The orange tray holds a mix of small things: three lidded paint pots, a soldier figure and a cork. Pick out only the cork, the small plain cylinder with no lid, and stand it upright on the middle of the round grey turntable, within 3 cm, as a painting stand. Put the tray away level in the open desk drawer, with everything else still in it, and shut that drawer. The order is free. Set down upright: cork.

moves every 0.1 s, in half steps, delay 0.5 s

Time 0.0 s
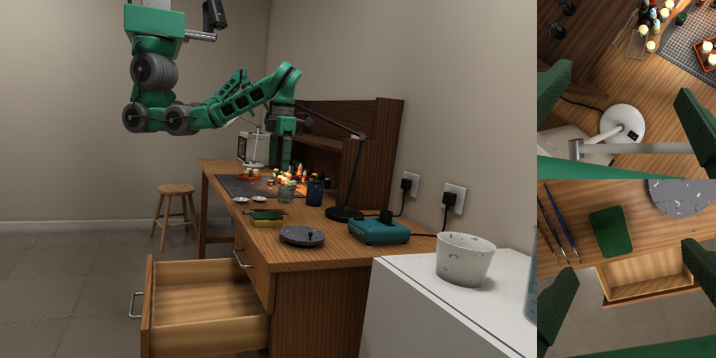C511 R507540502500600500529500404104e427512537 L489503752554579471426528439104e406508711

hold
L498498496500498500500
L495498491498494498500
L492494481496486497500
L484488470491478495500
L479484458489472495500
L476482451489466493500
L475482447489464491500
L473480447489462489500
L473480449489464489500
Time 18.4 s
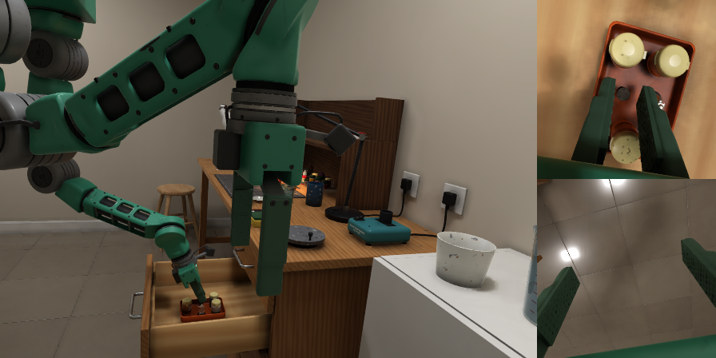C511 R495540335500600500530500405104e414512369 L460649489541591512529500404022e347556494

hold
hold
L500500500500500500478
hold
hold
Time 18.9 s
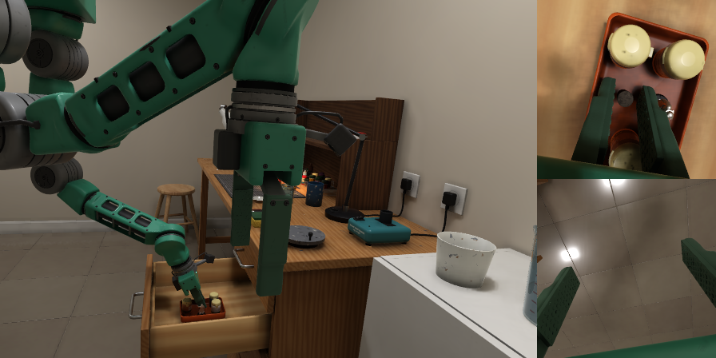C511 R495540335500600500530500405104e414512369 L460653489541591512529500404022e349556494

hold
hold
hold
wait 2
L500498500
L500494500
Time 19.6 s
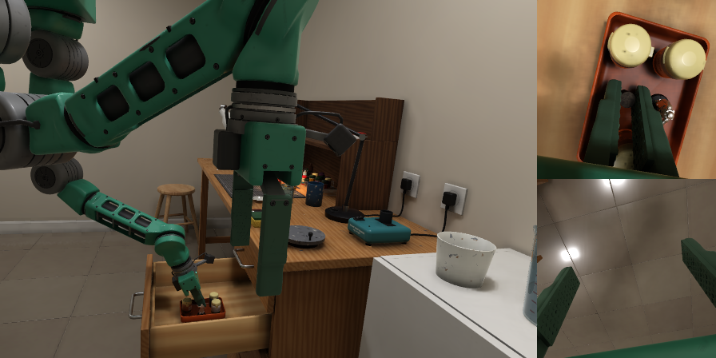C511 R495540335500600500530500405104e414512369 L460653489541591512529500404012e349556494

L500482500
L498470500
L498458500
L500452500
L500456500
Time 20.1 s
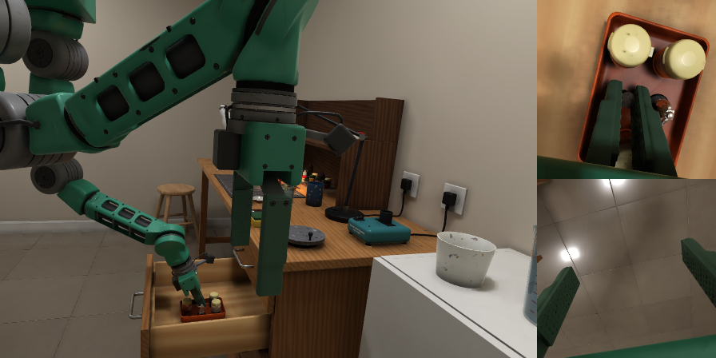C511 R495540335500600500530500405104e414512369 L460652489541591512529500404011e348556494

L502466500
L500480500
hold
hold
hold
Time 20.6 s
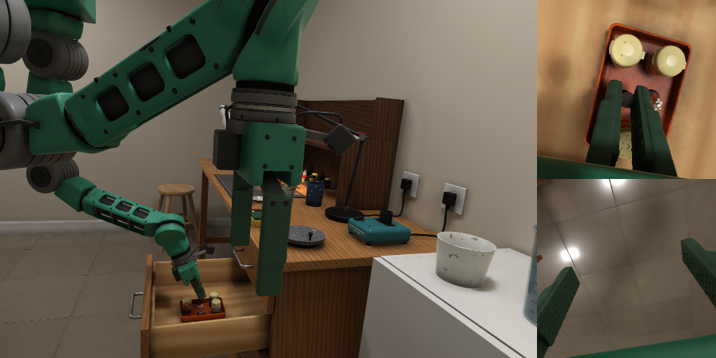C511 R495540335500600500530500405104e414512369 L459644489541591512529500404011e345556494

L502488498
L503472496
L507448489
L508428485500500502500
L514408480
L522396479
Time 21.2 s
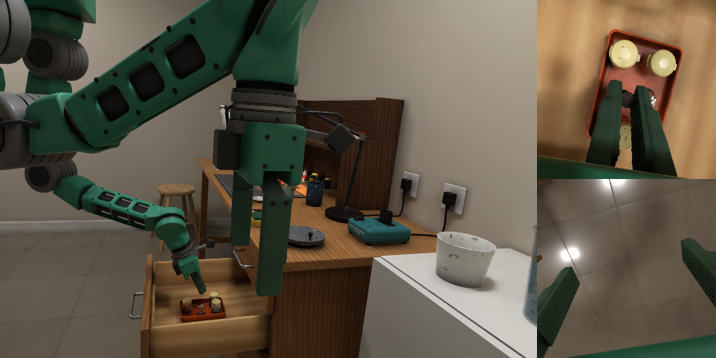C511 R495540335500600500530500405104e414512369 L459640489540591512529500404011e344556494

L528392480
L536390483
L540392483
L544394482
L546396484
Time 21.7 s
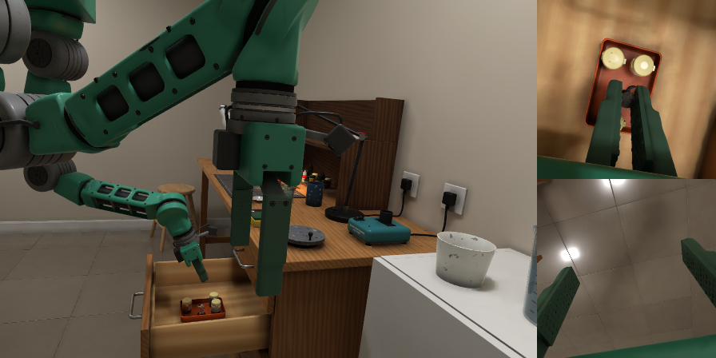C511 R495540335500600500530500405104e414512369 L462624486540591512529500404011e344555495

L551398486
L559406485
L569414485
L583424486
L591436489
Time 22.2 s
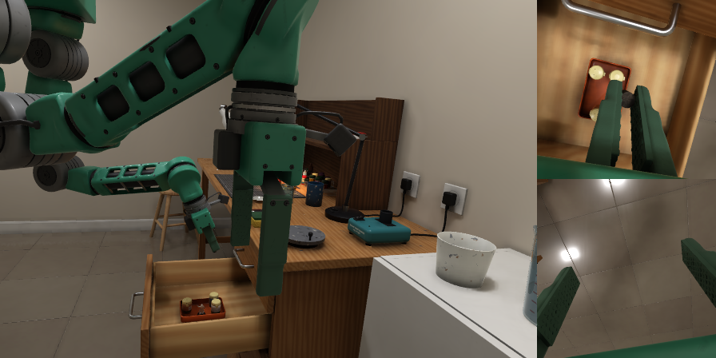C511 R495540335500600500530500405104e414512369 L471598482540591512529500404011e355554492

L599452490
L606466493
L610482496
L613492500
L607504501
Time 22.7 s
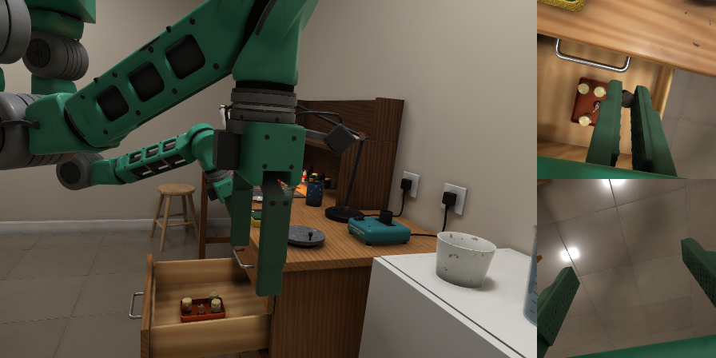C511 R495540335500600500530500405104e414512369 L487577478540591512529500404011e376548488

L599512502
L579522502
L561528504
L539528503
L522522501
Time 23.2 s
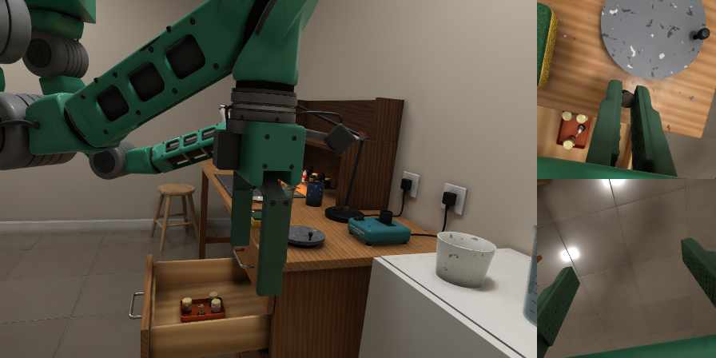C511 R495540335500600500530500405104e414512369 L510571477539591513530501404011e396539485

L508514501
hold
hold
hold
L500504500
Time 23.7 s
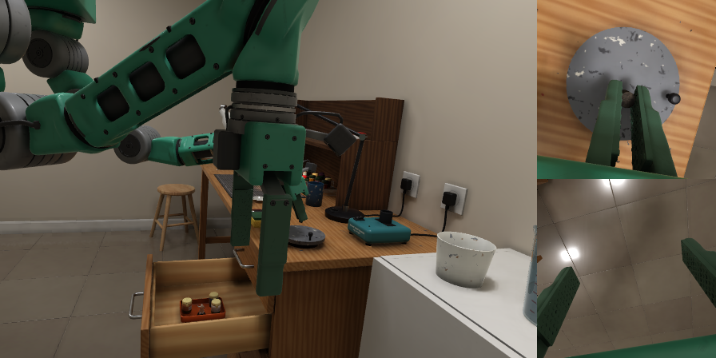C511 R495540335500600500530500405104e414512369 L529575478540591513530500404011e411527484

L500510500
L500518498500502500500
L500520498
L500520498
L500518500500500498500
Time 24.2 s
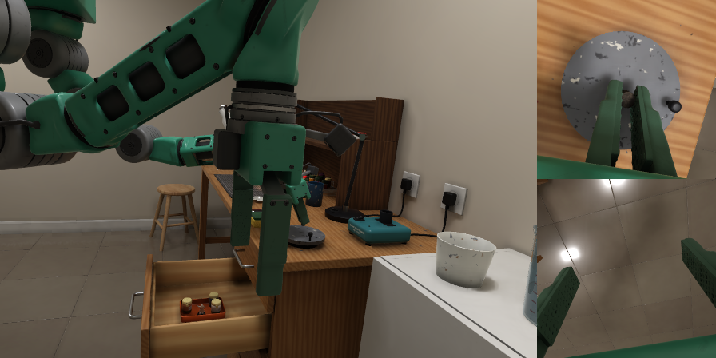C511 R495540335500600500530500405104e414512369 L530577478540591512529500404011e411528484

L500514500
L500510500500500500516
L500504500500500500500
hold
hold
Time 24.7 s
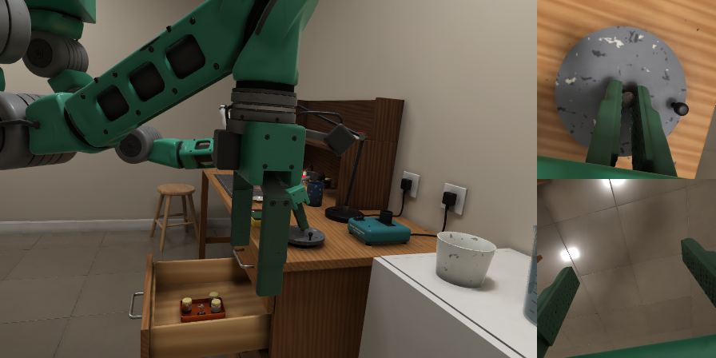C511 R495540335500600500530500405104e414512369 L529581478540591512529500404011e411528484

hold
hold
hold
hold
L500494500
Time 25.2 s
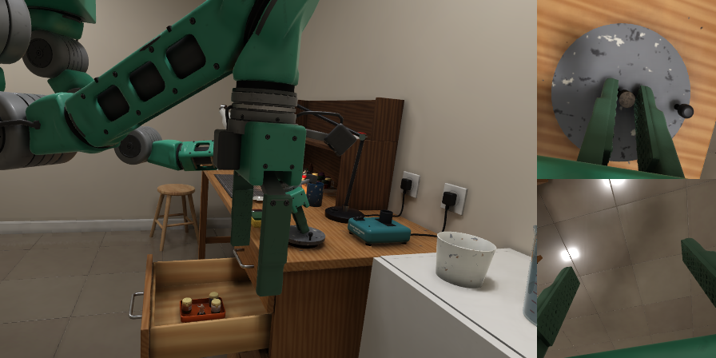C511 R495540335500600500530500405104e414512369 L529582478541591512529500404022e410529484

L500486500
L494470497
L481458496
L457458493502500498500
L433470492501500494473
L406490490503500492500
L392504491503500490500
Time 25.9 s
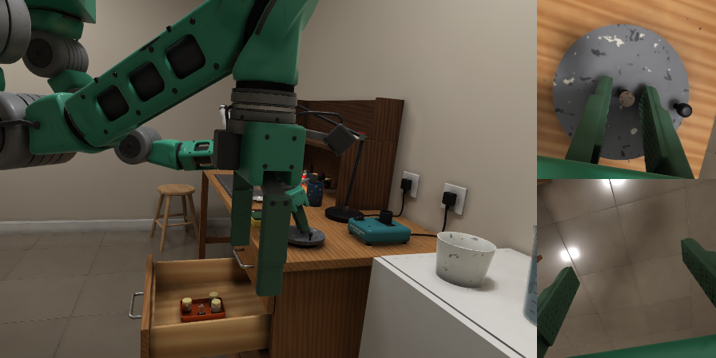C511 R495540335500600500530500405104e414512369 L529581478541591512529500404027e410529484

L384514492505500489500
L382520491505500489500
L382530493505500489500
L384540492504500487500
L389550496504500487500
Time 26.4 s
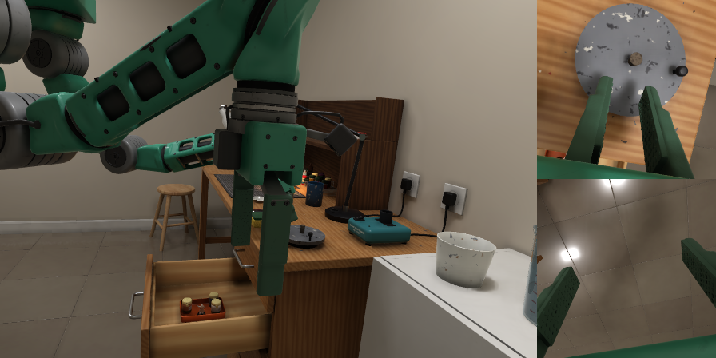C511 R495540335500600500530500405104e414512369 L518573476544589513529500404027e399538485

L391556496504500487500
L391558496502498488500
L393558495502500486500
L395558497504500485500
L393558497504500487500
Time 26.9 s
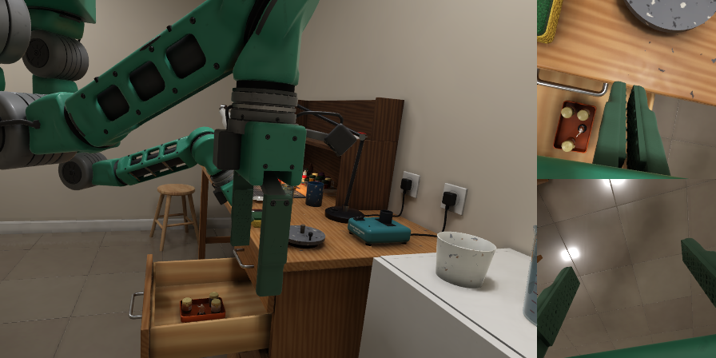C511 R495540335500600500530500405104e414512369 L487580474554583516528500404000e362552490

L393558495504500487500
L393558495504500485500
L393558495504500485500
L393558495504500487500
L395558495502500488500
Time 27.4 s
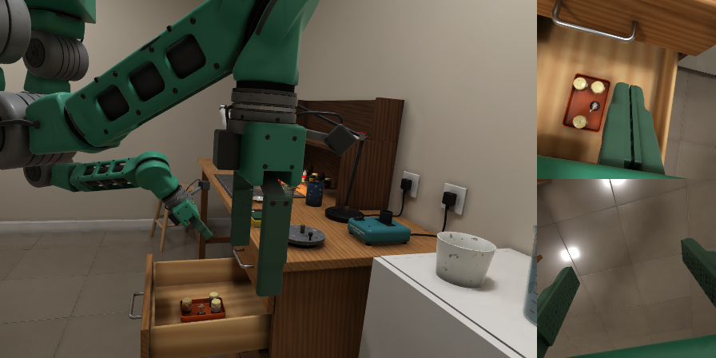C511 R495540335500600500530500405104e414512369 L461593473563575519529500404000e333552502

L397560495502500488500
L401566494504500485500
L410574493504500483500
L425584493504500483500
L437592494504498483500
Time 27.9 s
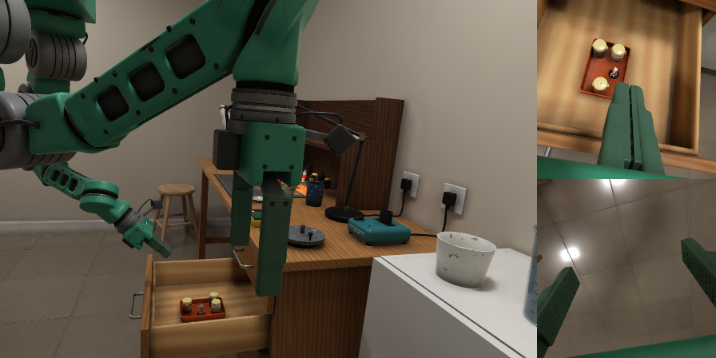C511 R495540335500600500530500405104e414512369 L434607472571567522529501404000e322544523

L457594495504498487500
L475592497503498490500
L500576502
L519556508
L536532512500500500500
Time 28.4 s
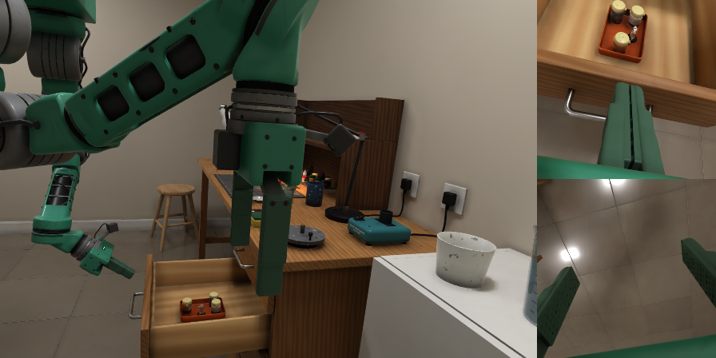C511 R495540335500600500530500405104e414512369 L412624470579556523528500404000e341544535

L546514514
L561504517
L573500521
L592500529
L603500531
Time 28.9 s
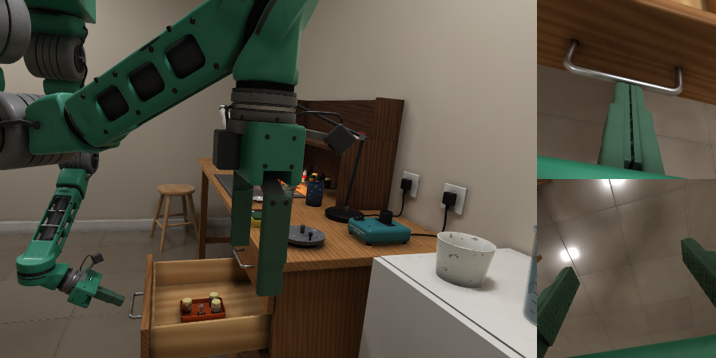C511 R495540335500600500530500405104e414512369 L410642470583550525529500404000e346549526

L605500531
L607500531
L609500531
L609500531
L609498531
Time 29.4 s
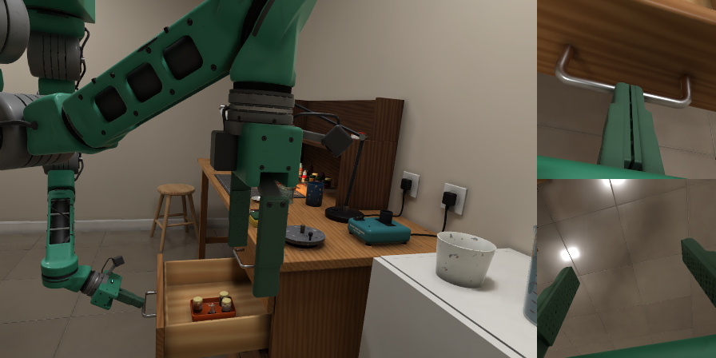C511 R494540335500600500530500405104e414512369 L426643476583550525529500404000e332550518

L609498531
L609498531
L611498530
L604498529
L596498526
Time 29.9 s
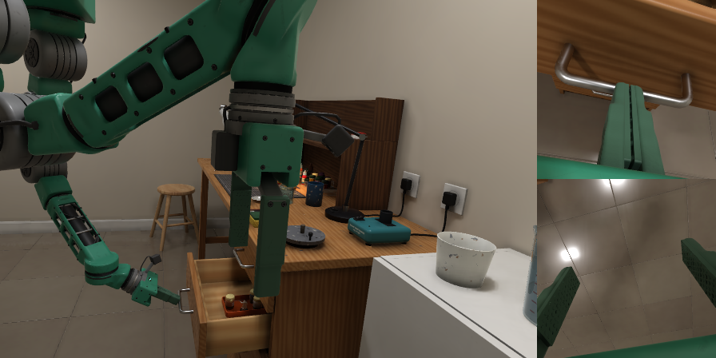C511 R494540335500600500530500405104e414513369 L450644483583550525529500404000e334554502

L583498522
L569498518
L552498514
L539498509
L529498506
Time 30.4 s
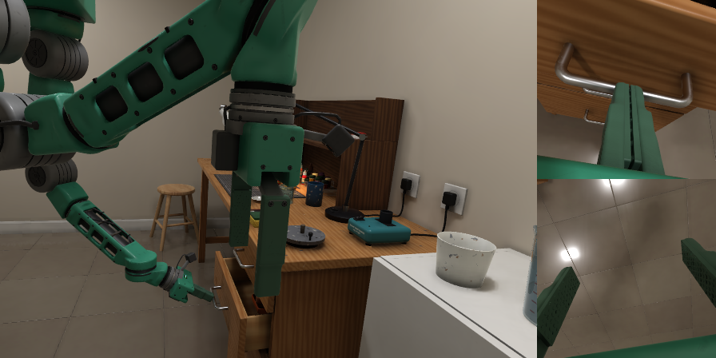C511 R494540335500600500530500405104e414512369 L473644490583550525529500404000e349556494

L523498505
hold
hold
hold
L508498499
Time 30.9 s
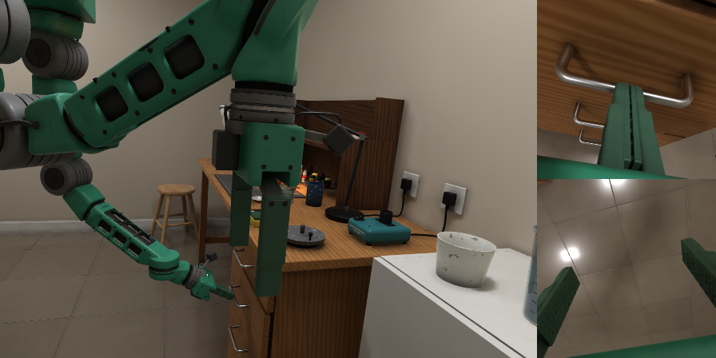C511 R494540335500600500530500405104e414512369 L485644493583550525529500404000e358556492

L498498496
L477496491500500502500
L454494486500500504540
L433490480499500508540
L429484479497500510540
L429476477494500515540
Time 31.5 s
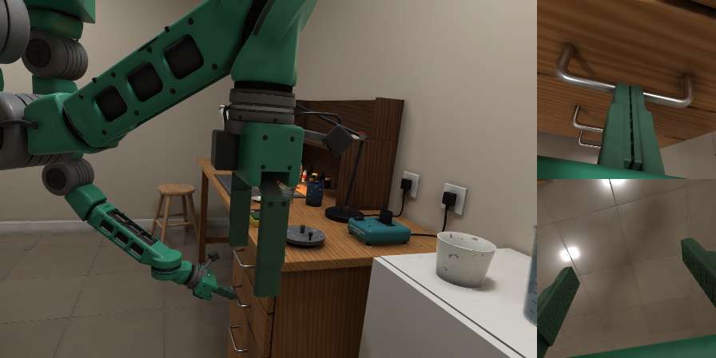C511 R494540335500600500530500405104e414512369 L485644494583550525529500404000e358556492

L431474478494500519540
L435472480494500519540
L441476483496500517540e450492522
L456482487496500513540e464496517
L473490491497500508540e479498511
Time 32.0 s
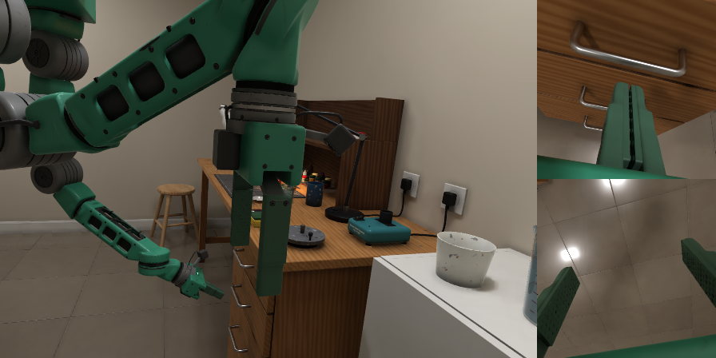C511 R495540335500600500530500405104e414512369 L473641490580555524529500404007e343555496

L489494495499500504540e493496505
L498498498500500500540e498498502
L500500500500500500539e500500500
Le500500500
hold
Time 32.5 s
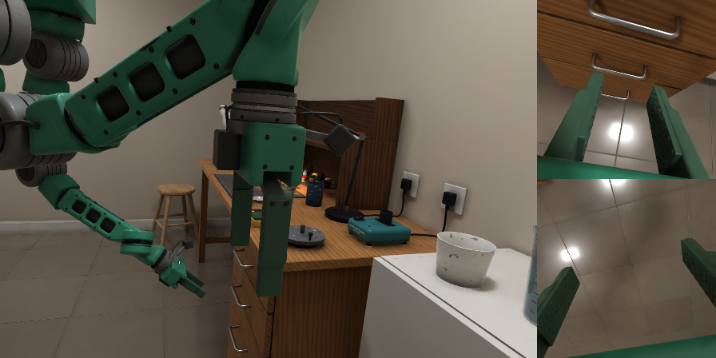C511 R495540335500600500530500405104e414512369 L459635485572566522529500404052e332553500

hold
hold
R502502500
hold
hold
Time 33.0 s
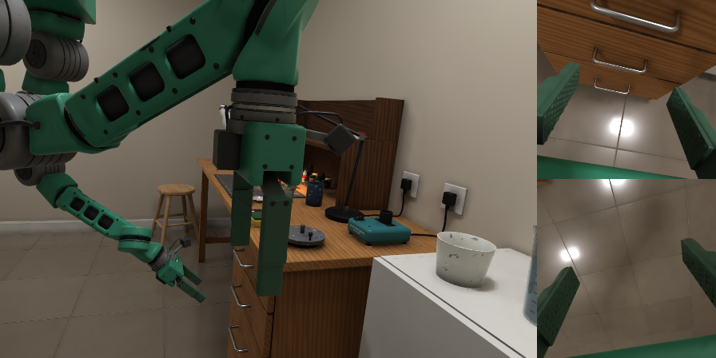C511 R495540335500600500530500405104e414512369 L458635485571567521529500404097e332553500

hold
hold
hold
hold
hold
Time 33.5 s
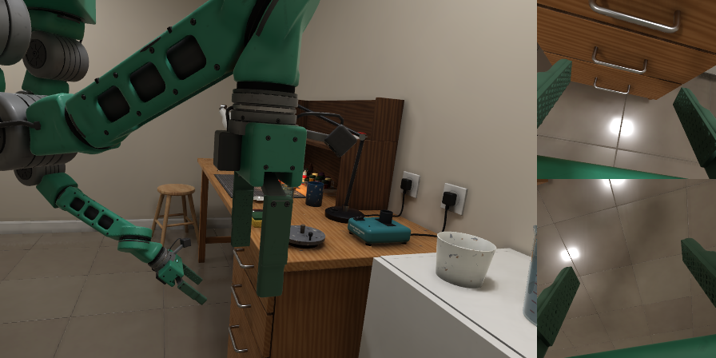C511 R495540335500600500530500405104e414513369 L458635485571567522529500404104e332553500

hold
hold
hold
hold
hold
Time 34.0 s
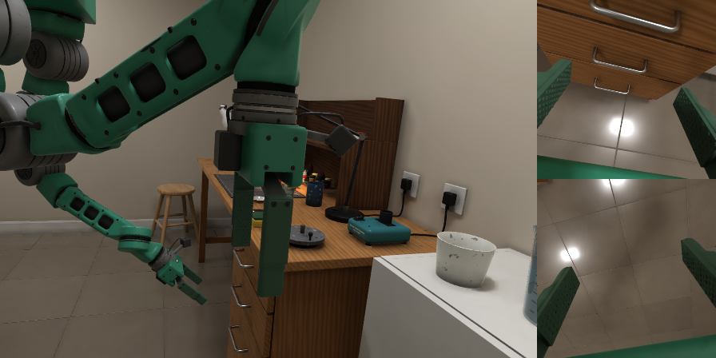C511 R495540335500600500530500405104e414513369 L458635485571567522529500404104e332553500

hold
hold
hold
hold
hold
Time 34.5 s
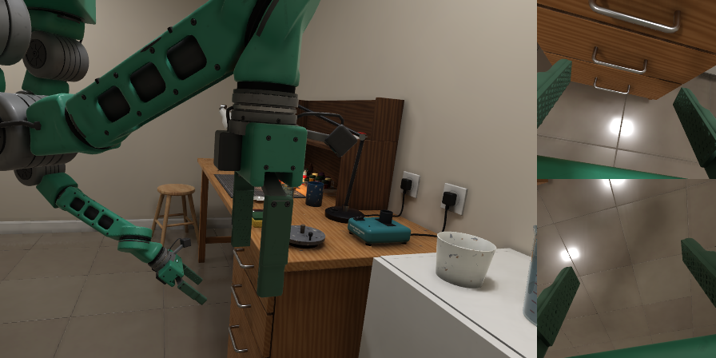C511 R495540335500600500530500405104e414513369 L458635485571567522529500404104e332553500

done
